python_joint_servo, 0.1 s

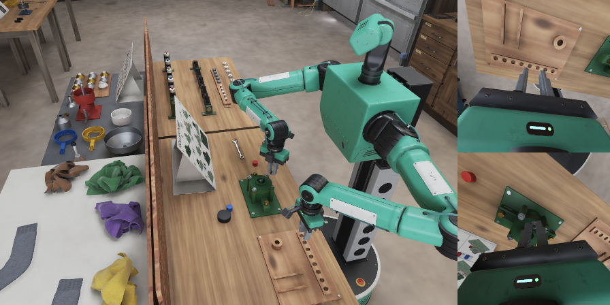R joints 76 18 -88 120 77 -94 -119, 400 10 135, 0 0 -100, -64 77 0, 12. L joints 112 78 -122 132 -94 79 -123, 403 358 157, -1 0 -100, 5 -100 0, 24. Torso joints 692. Base. Camera 818 1016 1083, -17 -76 -62, -98 22 1
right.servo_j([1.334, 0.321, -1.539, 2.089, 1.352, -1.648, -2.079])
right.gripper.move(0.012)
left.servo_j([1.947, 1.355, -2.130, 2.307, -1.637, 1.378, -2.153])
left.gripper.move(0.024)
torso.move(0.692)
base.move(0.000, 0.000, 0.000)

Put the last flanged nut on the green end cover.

right.servo_j([1.337, 0.234, -1.555, 1.998, 1.341, -1.625, -2.226])
right.gripper.move(0.000)
